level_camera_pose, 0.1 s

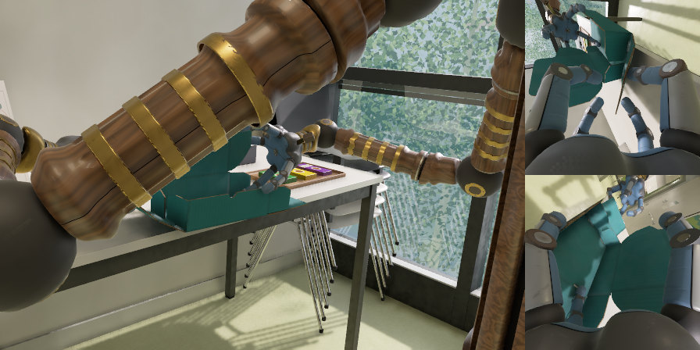R -35 277 1193, -79 23 -58, -62 -32 72, 195, tips 0 -109 179, 109 0 179, 0 109 179, -106 0 180. L -264 282 958, 50 44 75, 39 66 -64, 66, tips 0 47 174, 38 0 172, 0 -38 172, -38 0 172. Base. Camera 1128, 2 24 97, 100 -6 0
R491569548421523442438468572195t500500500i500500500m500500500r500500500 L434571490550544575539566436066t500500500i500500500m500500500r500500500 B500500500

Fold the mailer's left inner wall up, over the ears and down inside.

R491571549t500501500r454499472 L438567494560541569536563431092t500509505i517500507m500483507r483500507
